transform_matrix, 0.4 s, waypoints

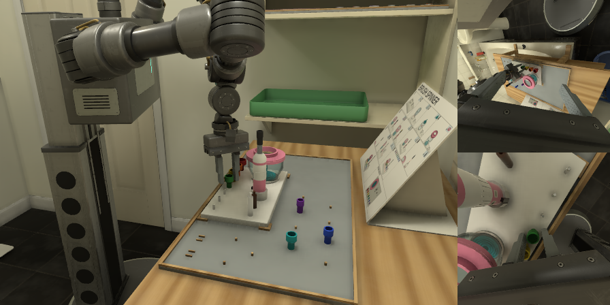R 387 -216 54, 4 -8 -100, -91 -41 0, 32. L 340 136 331, -6 -59 -80, 51 67 -53, 110. Base. Camera 420 -1072 440, -3 94 -35, 100 3 -2
right matrix: 0.406 -0.913 0.038 0.387 -0.910 -0.408 -0.078 -0.216 0.086 -0.003 -0.996 0.054; gripper: 0.032
left matrix: -0.856 0.514 -0.056 0.340 0.442 0.671 -0.595 0.136 -0.268 -0.534 -0.802 0.331; gripper: 0.110
base: 0.000 0.000 0.000

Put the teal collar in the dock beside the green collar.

right matrix: 0.406 -0.913 0.037 0.388 -0.910 -0.408 -0.078 -0.216 0.086 -0.003 -0.996 0.059; gripper: 0.030
